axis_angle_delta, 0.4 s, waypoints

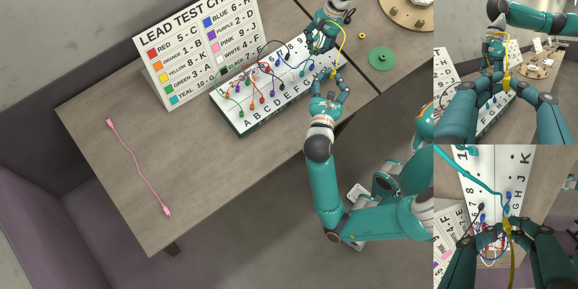R 551 -40 181, 0 29 -96, -99 12 3, 1, tips 0 -11 144, 12 12 147, -12 4 145. L 441 61 277, 40 -91 -15, -92 -40 0, 9, tips 0 15 145, 12 -11 147, -12 -11 147. Base. Camera 326 696 1351, 21 -24 -95, -77 -64 0

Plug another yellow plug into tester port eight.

right position: 6.8 -1.9 -0.6; rotation: -0.30 0.16 0.94 9.2; gripper: 0.0; thumb: 0.0 1.3 -0.6; index: 0.0 -1.7 -0.8; middle: 0.0 -0.4 -0.2
left position: 0.0 -2.7 -8.1; rotation: 0.01 0.02 1.00 14.2; gripper: 0.0; thumb: 0.0 -1.0 -0.4; index: 0.0 1.0 -0.4; middle: 0.0 0.7 -0.3
base: 0.0 0.0 0.0
